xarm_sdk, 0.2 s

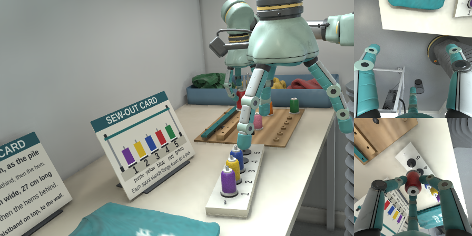R 449 -269 215, 0 0 -100, 8 100 0, 31, tips 0 -23 146, 20 12 147, -22 12 146. L 554 319 321, 0 0 -100, 0 -100 0, 142, tips 0 82 147, 71 -41 147, -71 -41 147. Camera 753 822 506, -9 -95 -29, -99 12 -11
right.set_servo_cartesian([448.9, -268.6, 215.3, 179.9, 0.0, 175.5])
right.set_gripper_position(187)
right.move_thumb(0.0, -22.6, 146.4)
right.move_index(20.3, 11.6, 146.6)
right.move_middle(-21.8, 12.2, 146.1)
left.set_servo_cartesian([554.2, 318.7, 321.2, -180.0, 0.1, 0.1])
left.set_gripper_position(850)
left.move_thumb(0.0, 82.0, 146.6)
left.move_index(71.1, -41.0, 146.5)
left.move_middle(-71.1, -41.1, 146.5)

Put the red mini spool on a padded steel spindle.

right.set_servo_cartesian([476.6, -222.0, 221.0, 180.0, -0.1, 177.5])
right.set_gripper_position(100)
right.move_thumb(0.0, -13.9, 142.8)
right.move_index(9.0, 5.2, 141.3)
right.move_middle(-10.5, 6.2, 141.0)
left.set_servo_cartesian([554.2, 319.2, 321.0, -180.0, 0.1, 0.1])
